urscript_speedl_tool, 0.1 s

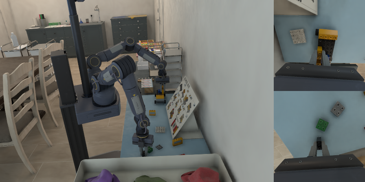R -19 850 982, 0 100 0, 96 0 -28, 15. L 163 792 1683, 0 100 0, -100 0 9, 15. Base. Camera 883, -3 42 91, 100 7 0

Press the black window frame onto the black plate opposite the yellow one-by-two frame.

speedl(in_tool([0.000, 0.000, 0.000, 0.00, 0.00, 0.00]), a=5) # right
rq_move(238) # right
speedl(in_tool([0.000, 0.000, 0.000, 0.00, 0.00, 0.00]), a=5) # left
rq_move(237) # left
set_base([0.000, 0.000, 0.00])
